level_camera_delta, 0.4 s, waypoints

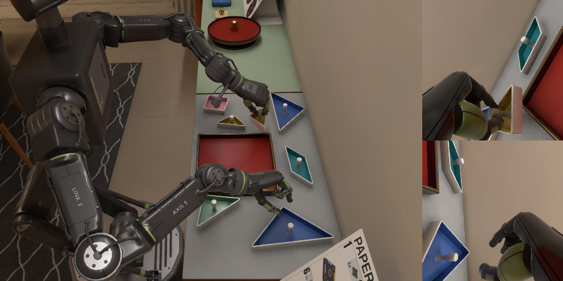R 160 784 552, 59 72 -36, 70 -23 68, 17, tips 15 24 124, 15 69 126, 6 43 74, -10 40 66, -22 39 60. L 139 800 940, 24 94 25, -92 13 37, 4, tips 16 -34 125, 16 -60 125, 6 -45 63, -10 -43 56, -22 -42 51. Base. Camera 912, -2 70 71, 100 3 0

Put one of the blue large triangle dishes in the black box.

R527546493513498545499t500500500i501499499m500500500r500500499l500500500 L491500429499557500496t501491497i501508498m500500500r500500500l500500500 B500500500
